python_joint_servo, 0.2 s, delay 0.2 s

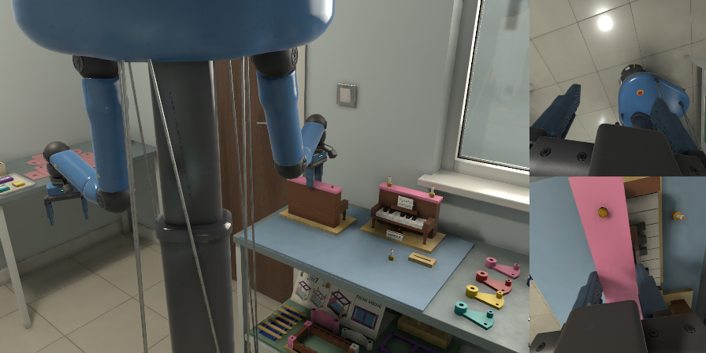R joints 26 17 88 0 -105 -71, 491 -412 911, 0 1 -100, 71 -71 -1, 45. L joints 44 -5 112 0 -107 -27, 310 440 899, 0 0 -100, 30 -95 0, 94. Torso joints 765. Base. Camera -1088 -81 1563, 93 -8 -37, -9 -100 -1
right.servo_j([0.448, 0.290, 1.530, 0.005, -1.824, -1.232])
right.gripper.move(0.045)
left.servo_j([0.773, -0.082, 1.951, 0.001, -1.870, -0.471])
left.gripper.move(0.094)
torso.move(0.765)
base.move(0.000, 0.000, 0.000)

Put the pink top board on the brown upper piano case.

right.servo_j([0.448, 0.288, 1.525, 0.004, -1.814, -1.228])
right.gripper.move(0.038)
